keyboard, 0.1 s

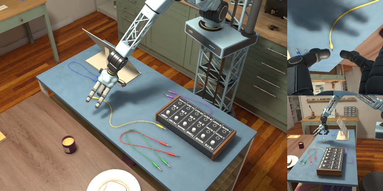R -243 1227 1276, -38 92 9, -40 -8 -92, 23, tips 0 -24 158, 30 124 157, 0 22 160, -30 125 157. Base. Camera 1325, 0 70 71, 100 0 0

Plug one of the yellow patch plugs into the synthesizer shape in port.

> a11 f3 w7 i2 e2 j3
